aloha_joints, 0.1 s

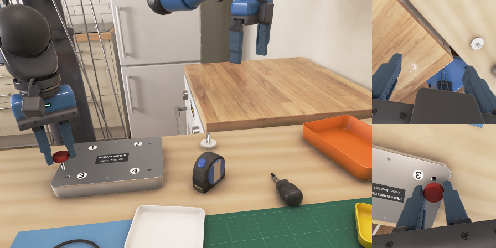R joints -1 10 93 0 -103 -168, 495 -210 90, 0 0 -100, -20 -98 0, 29. L joints 3 29 86 0 -115 -3, 589 246 205, 0 0 -100, 0 -100 0, 94. Torso joints 817. Base. Camera 983 -314 371, -67 58 -47, 67 74 -4
[0.059, 0.497, 1.503, 0.000, -2.001, -0.059, 1.00, -0.016, 0.166, 1.625, -0.003, -1.792, -2.924, 0.31, 0.817, 0.000, 0.000, 0.000]

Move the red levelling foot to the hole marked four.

[0.060, 0.498, 1.501, 0.000, -2.000, -0.059, 1.00, -0.038, 0.189, 1.600, -0.003, -1.790, -2.929, 0.24, 0.817, 0.000, 0.000, 0.000]
